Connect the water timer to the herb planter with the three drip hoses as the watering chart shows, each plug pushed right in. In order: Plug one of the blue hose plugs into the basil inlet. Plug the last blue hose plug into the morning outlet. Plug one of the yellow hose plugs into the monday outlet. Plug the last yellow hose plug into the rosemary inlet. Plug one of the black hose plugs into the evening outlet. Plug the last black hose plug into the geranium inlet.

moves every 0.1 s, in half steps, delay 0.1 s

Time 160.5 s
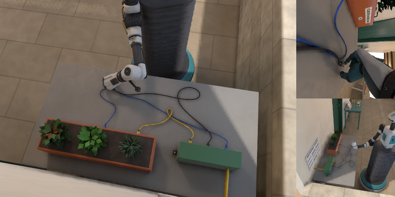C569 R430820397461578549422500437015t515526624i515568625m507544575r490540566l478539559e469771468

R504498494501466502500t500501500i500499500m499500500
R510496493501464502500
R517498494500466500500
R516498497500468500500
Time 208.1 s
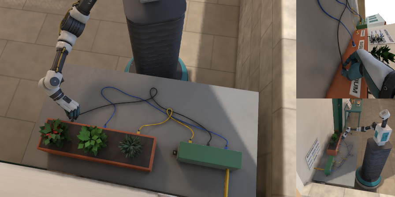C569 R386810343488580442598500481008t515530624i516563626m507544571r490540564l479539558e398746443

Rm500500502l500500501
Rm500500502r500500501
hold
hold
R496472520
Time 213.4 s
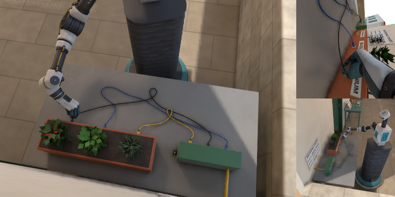C569 R386810344489580442598499481000t516538624i516556625m506544571r490540563l479539558e397746444

R500496491t500505498i501493498m500500497l501501498
R499496485t500508497i501491497m500500497r500500497l501501498
R498496483t499504499i501495499m500500497r500501498l500500498
R498494481m500500499l500501498
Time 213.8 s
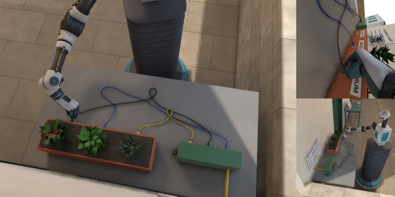C569 R386810343489581442598499481000t518539623i516555625m507544568r490540560l479540555e398746442

R498496481r499501500l499500500
Ri501494498m500500502r499500501l500500501
R504498489t496503499
R501498493r500500501
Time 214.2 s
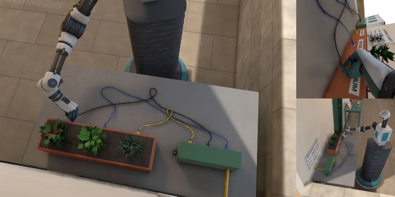C569 R385810341489581442598499481000t518540623i517554625m507544567r490541559l478540554e400745439

R497500495
R499500498t498504499
R504500505
R508500507
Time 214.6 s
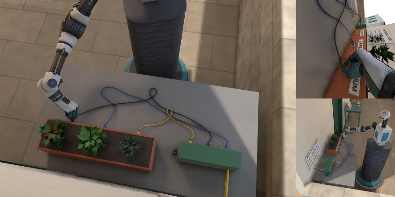C569 R385809341489581442598499481000t517540623i517554625m507544568r490541560l478540555e399745439

R508500507
R506498508t499501499i500499499m500500501r500500501l501499501
R505498506t499494500i499506500m500499503r500499503l500500502
Rt500488501i499513501m500500505r500498504l500500502
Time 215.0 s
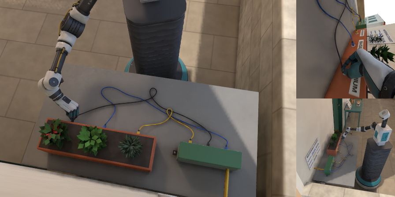C569 R386810342489580441598499481000t515539624i517554624m507544568r490541561l479540555e398746442

Rt500487501i498514501m500499504l500500502
Ri499509501m500500502r500500502l500500502
Rm500500501
Rt500499500r500501501l500500501
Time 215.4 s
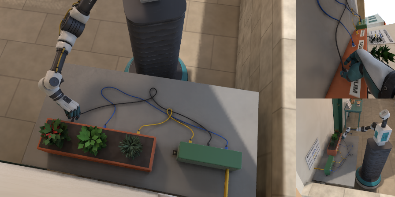C569 R386810343489580442598499481014t515527624i515567625m507543573r490539565l478540558e398746442

hold
Rr500500501
Rl501499501
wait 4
R501498502
R500498500
hold
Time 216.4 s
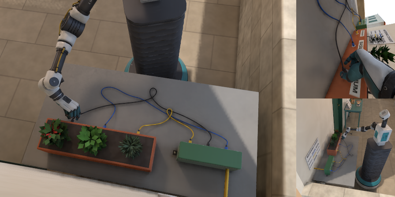C569 R386810343489580442598499481016t515525624i515568626m507543574r490540566l479539560e398746442

hold
hold
R499474516
R497452530
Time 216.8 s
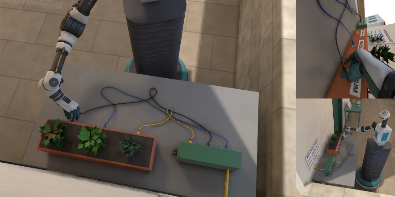C569 R386810342489580442598499481016t515525624i515568626m507543574r490540566l479539560e398746442

R492436548
R488434559
R482434564
R482436564
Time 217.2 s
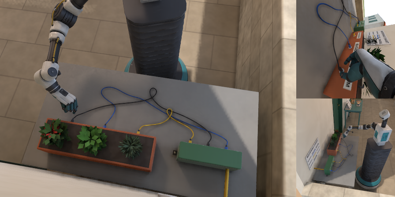C569 R384800350489580442598500481016t515525624i515568626m507543574r490540566l479539560e386738455

R485446556
R489456545
R492472526
R498484510
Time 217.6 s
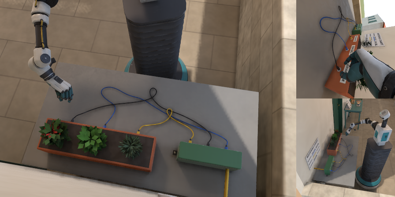C569 R380789362489580442598500481016t515525624i515568626m507543574r490540566l479539560e374711461

hold
hold
hold
hold
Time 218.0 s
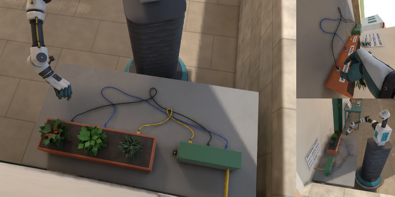C569 R380788363489580442598500481016t515525624i515568626m507543574r490540566l479539560e373705460

hold
hold
hold
hold
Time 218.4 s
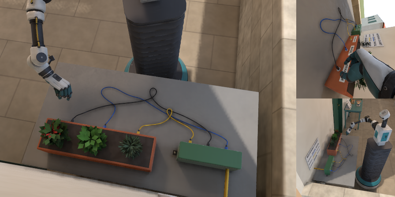C569 R380788363489580442598499481016t515525624i515568626m507543574r490540566l479539560e373706460

hold
hold
hold
hold
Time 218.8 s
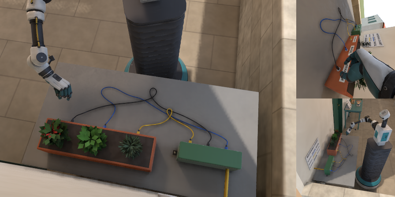C569 R380788363489580442598499481016t515525624i515568626m507544574r490540566l479539560e373706460

done
